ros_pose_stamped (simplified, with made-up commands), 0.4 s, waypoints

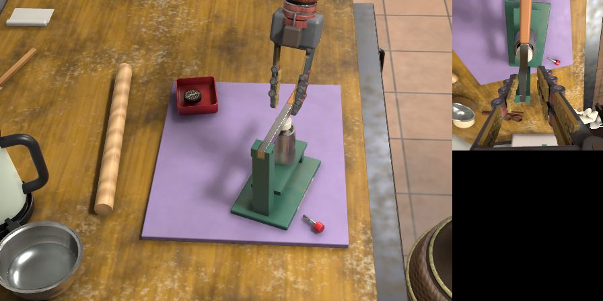R 650 369 257, 9 28 -95, -98 19 -3, 33. Camera 577 1534 1224, 12 -72 -69, -99 -14 -3
pose: {position: {x: 0.6498, y: 0.3685, z: 0.2575}, orientation: {x: -0.632, y: 0.760, z: 0.082, w: 0.126}}
gripper: {position: 0.0327}

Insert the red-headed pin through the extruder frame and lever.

pose: {position: {x: 0.6195, y: 0.4133, z: 0.2461}, orientation: {x: -0.742, y: 0.668, z: -0.047, w: 0.024}}
gripper: {position: 0.0352}
